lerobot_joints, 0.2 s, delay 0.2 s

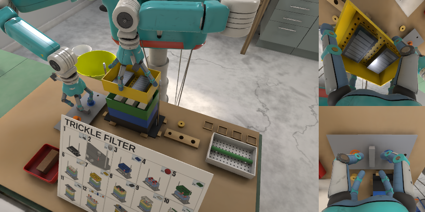R joints 54 75 -77 124 71 -70 -49, 339 -322 92, 0 0 -100, -39 92 0, 53, tips 0 -33 123, 34 0 123, 0 33 123, -34 0 123. L joints 98 10 -75 85 -85 87 66, 358 -93 262, 1 -1 -100, 89 -46 1, 114, tips 0 63 124, 93 0 112, 0 -64 124, -90 0 114. Torso joints 481. Base. Camera 860 -15 702, -65 3 -76, -1 100 5
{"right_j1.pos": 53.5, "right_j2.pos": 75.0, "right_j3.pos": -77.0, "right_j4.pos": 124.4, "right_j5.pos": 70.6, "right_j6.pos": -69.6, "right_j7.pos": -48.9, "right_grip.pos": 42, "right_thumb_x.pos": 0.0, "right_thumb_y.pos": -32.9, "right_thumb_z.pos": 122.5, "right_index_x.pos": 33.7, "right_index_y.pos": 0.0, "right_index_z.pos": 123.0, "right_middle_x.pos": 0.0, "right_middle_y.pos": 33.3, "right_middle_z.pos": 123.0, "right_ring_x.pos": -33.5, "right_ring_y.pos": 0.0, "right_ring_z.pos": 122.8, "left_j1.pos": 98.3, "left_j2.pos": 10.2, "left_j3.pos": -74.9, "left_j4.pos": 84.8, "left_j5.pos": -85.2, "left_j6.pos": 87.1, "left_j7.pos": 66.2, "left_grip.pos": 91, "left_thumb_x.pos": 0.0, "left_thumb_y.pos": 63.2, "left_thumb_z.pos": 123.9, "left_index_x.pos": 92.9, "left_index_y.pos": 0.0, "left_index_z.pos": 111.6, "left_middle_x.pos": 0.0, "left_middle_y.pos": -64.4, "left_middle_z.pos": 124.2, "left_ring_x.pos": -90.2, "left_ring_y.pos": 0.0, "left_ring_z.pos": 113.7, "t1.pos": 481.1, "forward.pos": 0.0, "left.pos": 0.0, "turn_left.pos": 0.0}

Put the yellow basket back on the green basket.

{"right_j1.pos": 53.6, "right_j2.pos": 74.9, "right_j3.pos": -76.9, "right_j4.pos": 124.4, "right_j5.pos": 70.6, "right_j6.pos": -69.7, "right_j7.pos": -48.7, "right_grip.pos": 42, "right_thumb_x.pos": 0.0, "right_thumb_y.pos": -33.0, "right_thumb_z.pos": 122.5, "right_index_x.pos": 33.9, "right_index_y.pos": 0.0, "right_index_z.pos": 123.0, "right_middle_x.pos": 0.0, "right_middle_y.pos": 32.7, "right_middle_z.pos": 122.9, "right_ring_x.pos": -33.7, "right_ring_y.pos": 0.0, "right_ring_z.pos": 122.8, "left_j1.pos": 97.0, "left_j2.pos": 9.8, "left_j3.pos": -76.2, "left_j4.pos": 85.1, "left_j5.pos": -86.6, "left_j6.pos": 85.7, "left_j7.pos": 66.4, "left_grip.pos": 79, "left_thumb_x.pos": 0.0, "left_thumb_y.pos": 29.6, "left_thumb_z.pos": 122.9, "left_index_x.pos": 87.5, "left_index_y.pos": 0.0, "left_index_z.pos": 115.7, "left_middle_x.pos": 0.0, "left_middle_y.pos": -16.1, "left_middle_z.pos": 119.4, "left_ring_x.pos": -84.6, "left_ring_y.pos": 0.0, "left_ring_z.pos": 117.4, "t1.pos": 481.2, "forward.pos": 0.0, "left.pos": 0.0, "turn_left.pos": 0.0}
